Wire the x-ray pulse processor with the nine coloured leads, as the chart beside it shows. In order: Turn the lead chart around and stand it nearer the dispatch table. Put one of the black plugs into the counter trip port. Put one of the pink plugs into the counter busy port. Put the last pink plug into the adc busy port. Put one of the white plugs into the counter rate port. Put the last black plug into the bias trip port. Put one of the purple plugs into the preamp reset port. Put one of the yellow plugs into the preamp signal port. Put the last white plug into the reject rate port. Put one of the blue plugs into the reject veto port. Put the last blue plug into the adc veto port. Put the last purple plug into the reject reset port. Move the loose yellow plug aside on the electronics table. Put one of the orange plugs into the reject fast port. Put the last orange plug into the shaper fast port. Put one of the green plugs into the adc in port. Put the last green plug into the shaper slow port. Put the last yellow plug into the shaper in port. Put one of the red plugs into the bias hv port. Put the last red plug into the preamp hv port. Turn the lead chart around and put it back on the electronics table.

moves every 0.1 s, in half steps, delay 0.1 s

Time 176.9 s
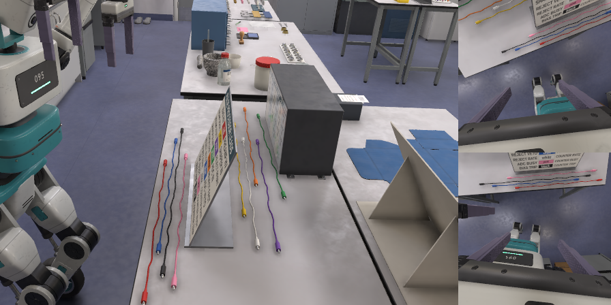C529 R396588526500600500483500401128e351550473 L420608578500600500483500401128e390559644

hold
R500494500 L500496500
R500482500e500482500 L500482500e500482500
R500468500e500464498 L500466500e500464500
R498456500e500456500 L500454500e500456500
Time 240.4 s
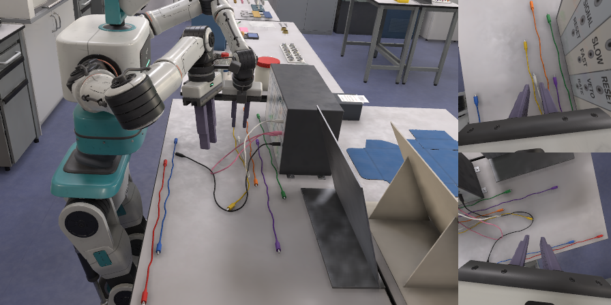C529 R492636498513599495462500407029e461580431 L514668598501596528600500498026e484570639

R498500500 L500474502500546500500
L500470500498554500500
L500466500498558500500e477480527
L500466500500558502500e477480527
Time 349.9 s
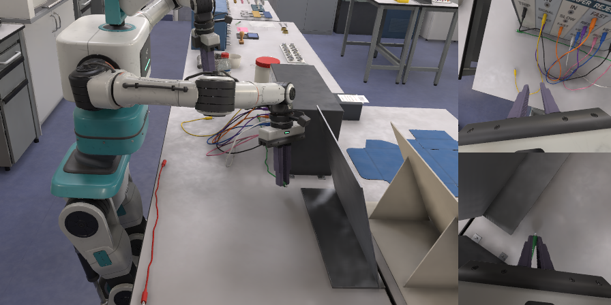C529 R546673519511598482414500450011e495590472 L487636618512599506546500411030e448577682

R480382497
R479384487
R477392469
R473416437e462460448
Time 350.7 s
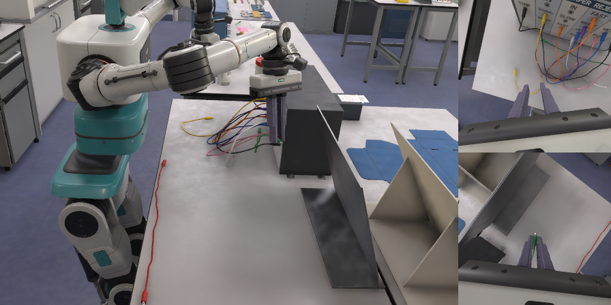C529 R535632500511598482414501449011e481572453 L487636618512599506546500411030e448577682

R471470387
R471468387
R471468387
R471468387e438512453
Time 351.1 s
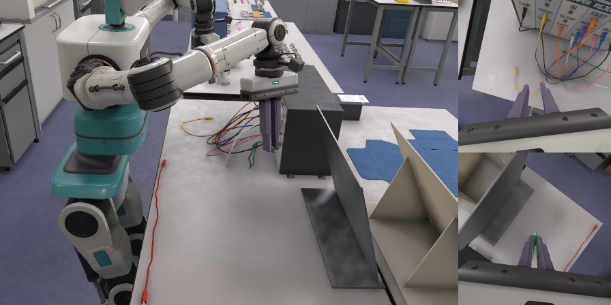C529 R529625474511598482414501449011e467575437 L487636618512599506546500411030e448577682

R471468389e440512459
R471468389
R473468387
R479468391
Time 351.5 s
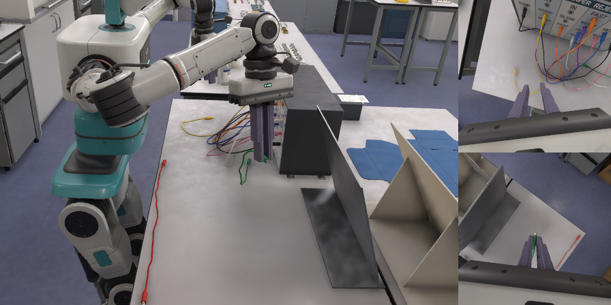C529 R522618449511598483414501449011e453578427 L487636618512599506546500411030e448577682

R486472401
R507478430
R524488463498498500500
R504498502498492500500
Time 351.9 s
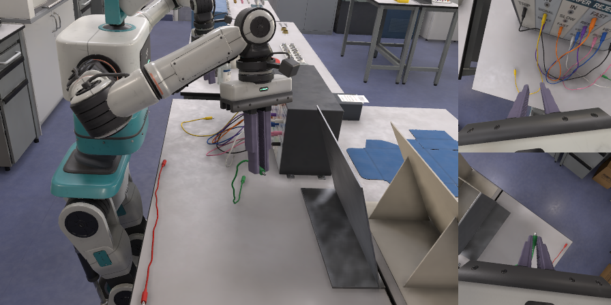C529 R520612429511598483414500450011e448581424 L487636618512599506546500411030e448577682

R476506539498486500500
R479512577500480498500
R495518608502476500500e510490506
R507522622502476502500e527476517
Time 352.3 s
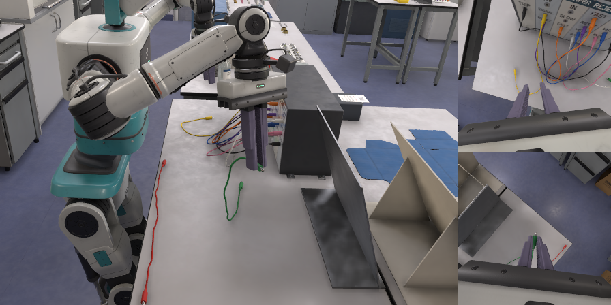C529 R518612436513598483419500441011e447582424 L486636618512599506546500411030e448577682

R511522625502478502500
R511522625502476500500
R511522625502476500500
R513522627502476500500
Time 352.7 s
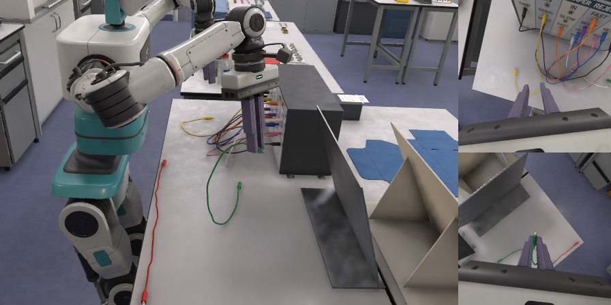C529 R520617463515598485431499427011e454577428 L487636618512599506546500411030e448576682

R513522627502476500500e556470548
R513520625502476500500e556470554
R513520625502476500500e559476561
R513522627502476500500e561482569
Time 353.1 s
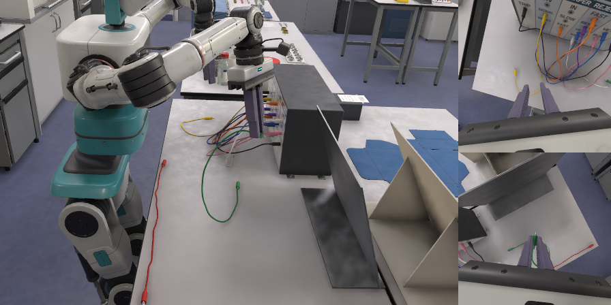C529 R522622490518598488446499416011e467571439 L487636618512599506546500411030e448576682

R513522627502476500500e559484575
R513522625502476500500e555488578
R513520625502476500500e552492584
R513522625502476500500e548498590
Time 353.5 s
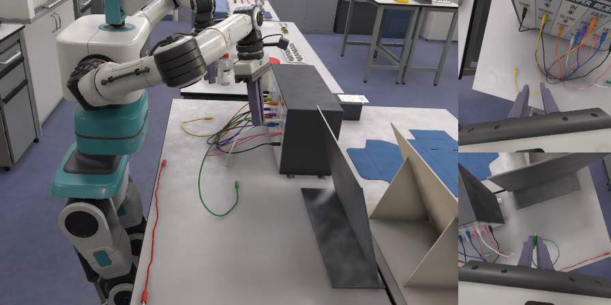C529 R525627517519598491462499408011e480567455 L487636618512599506546500411030e448576682

R513522625502478498500e542502594 L500500500
R513520625502476498500e536506598
R513520625502476498500e530508601
R513522625502476498500
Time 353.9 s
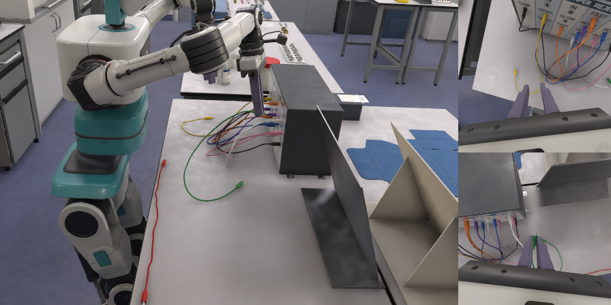C529 R527631545520598495479499402011e490567477 L487636618512599506546500411030e448576682

R517524621502476498500
R532530605502476498500
R543538582502478498500
R544544546502484498500
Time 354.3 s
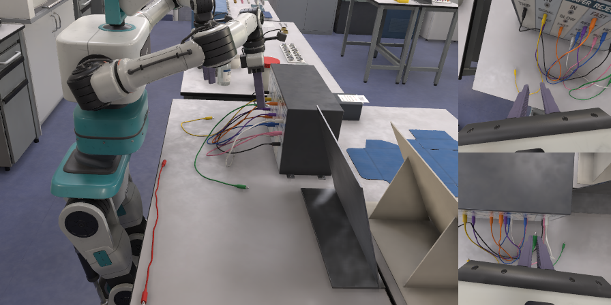C529 R531637570520598499497499400010e494572499 L487636618512599506546500411030e448576682

R539540514
R524524501
hold
hold
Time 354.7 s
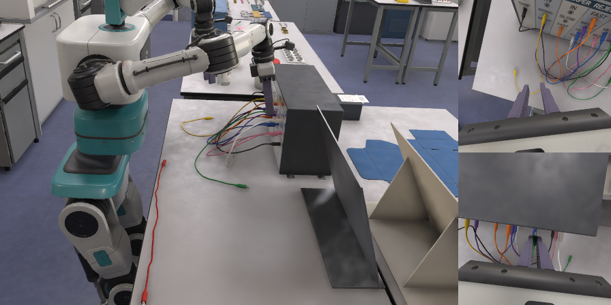C529 R538645576521598501504500400010e495578506 L487636618512599506546500411030e448576682

hold
R502500498
hold
hold
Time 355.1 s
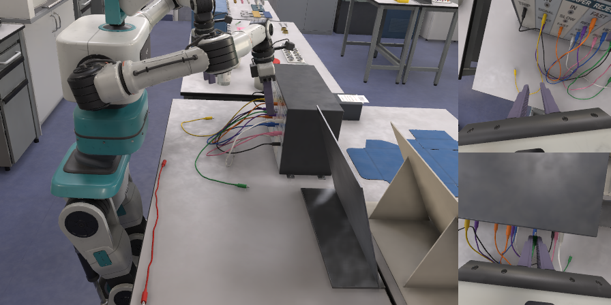C529 R539645576521598501504500400011e495578506 L487636618512599506546500411030e448576682

hold
R506500500
R512500503
R516500503
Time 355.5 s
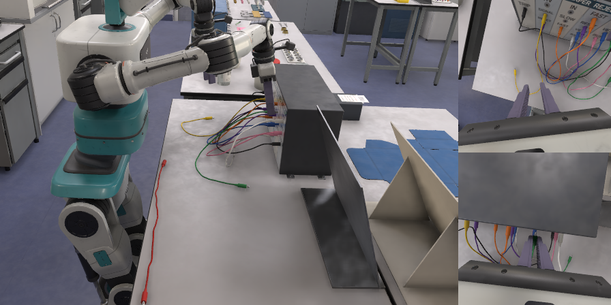C529 R539645576521598501504500400011e495578506 L487636618512599506546500411030e448576682

R518500501
R522500499
R528500499
R530500499
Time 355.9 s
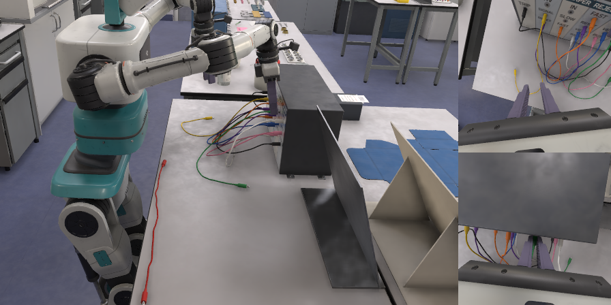C529 R542645576520598501504500400011e495579509 L486636618512599506546500411030e448576682

R528500499
R516500499
R508500498
R502500498500500496500
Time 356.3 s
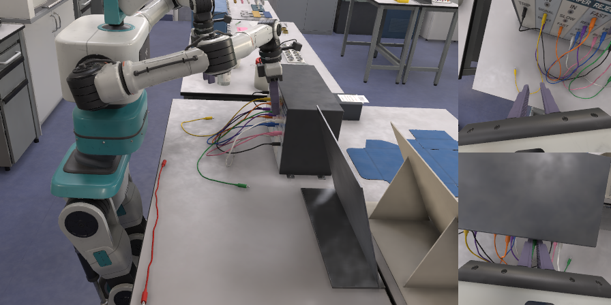C529 R543645577519598501504500400011e495580510 L486636618512599506546500411030e448576682

R496500498
hold
hold
hold
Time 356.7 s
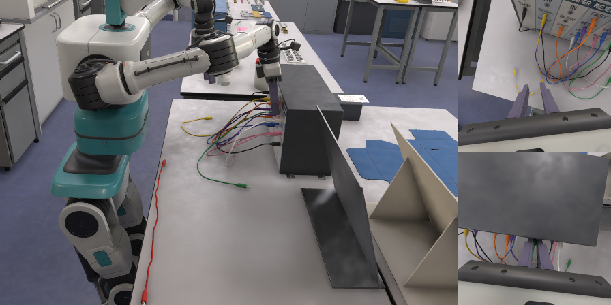C529 R543645576521598501504500400011e495579508 L487636618512599506546500411030e448576682

R496500498500500500510
hold
hold
hold
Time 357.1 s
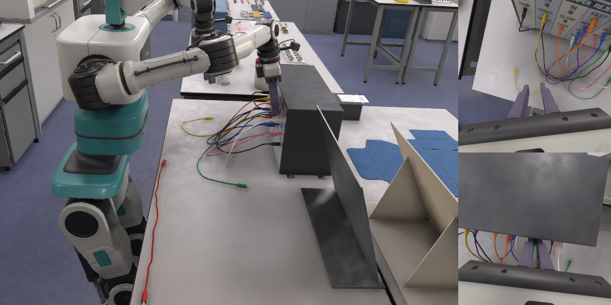C529 R543645576521598502505501400011e495579508 L487636618512599506546500411030e448576682

hold
hold
hold
hold
R488474499
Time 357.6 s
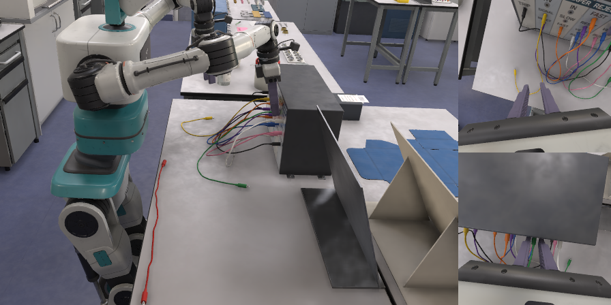C529 R542645576521598501504500400021e495579508 L487636618512599506546500411030e448576682

R472452493500502502500
R458458462500508502500
R451478426500512502500
R456490400500512502500e492474396
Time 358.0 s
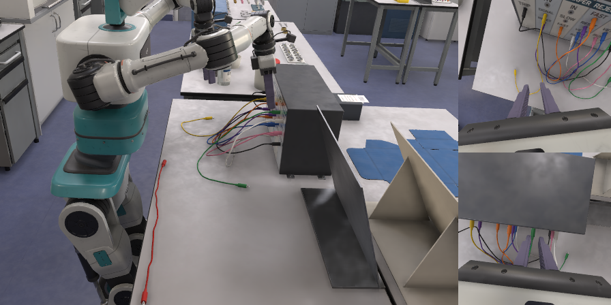C529 R537638573521598500502500400021e494574503 L487636618512599506546500411030e448576682

R467498386500512504509 L502500494502500500492
R471500383500512504500 L507504468502506498500e527478479
R473502381498512504500 L519508437500512498500e552468458
R473502379498512504500 L528510407500516498500e577464435
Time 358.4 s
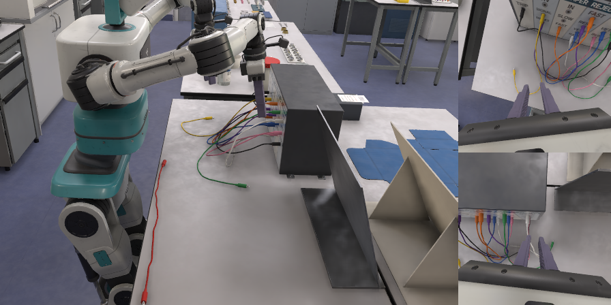C529 R529636550520598499493501400021e492571478 L487636615513599506544500410030e451574680

R473502381500512506500 L533514389500520498500e590468414
R475500381500512506500 L533516381500522498500e586474402
R473500381500512504500 L533516377498522496500e578484397
R473500383500512502500 L535514375498522496500e569490393
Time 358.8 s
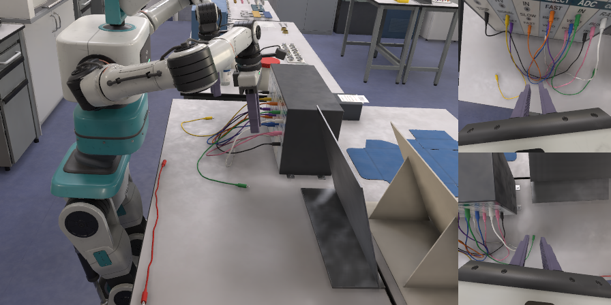C529 R523636523518598498484501401030e482572455 L494639593514599506531501405022e469567662

R473500383498512504500 L535514377498524496500e559496390
R473500383498512504500 L535516377498524496500e549504392
R473500385500512504500 L535516377498522496500e541510392
R475500385500512504500 L535514377498522496500e531514391
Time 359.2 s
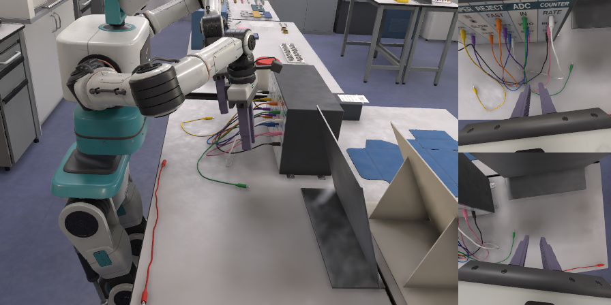C529 R517636497516599496475501403030e467578436 L501643565517598503514501401022e483566637

R475500385498512502500 L537516377498524496500e521516393
R475500389498512502500 L537524379498524496500
R476498399500512502500 L533536389498520496500
R483500421500508502500 L523566425498514496500
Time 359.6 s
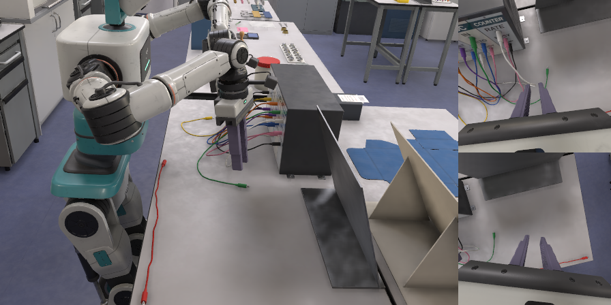C529 R512636472514599496466501406030e450586424 L509647538519598500497501400022e488571612

R488500443498506502500 L516590463498508496500
R495498472 L511584486
L510562498e506528496
R500500500 L506532500e502510500
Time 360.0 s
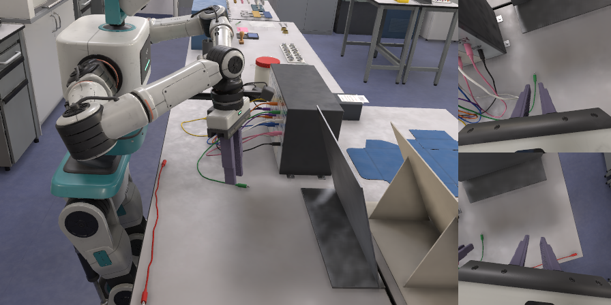C529 R509636459513599495462500408030e441591420 L512664527520598499490501400022e490581601

L502510500498500500500
hold
hold
L506524500
